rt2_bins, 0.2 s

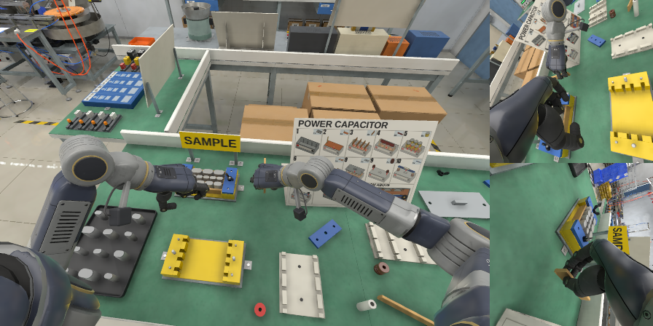R 509 -16 60, 47 0 -88, -2 100 -1, 1, tips 15 38 124, 24 54 125, 6 55 125, -10 43 56, -22 42 51. L 343 181 192, 1 0 -100, -50 86 0, 26, tips 16 -18 106, 16 -76 108, 6 -43 74, -10 -40 66, -21 -39 60. Base. Head 6 50. Camera 110 9 651, 64 7 -77, 11 -99 0

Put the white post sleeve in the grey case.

0 140 128 125 128 128 128 255 128 128 128 128 128 128 128 128 128 128 128 128 128 128 128 128 128 128 128 128 128 185 128 128 128 128 128 128 128 128 128 128 128 128 128 128 128 128 128 128 128 128
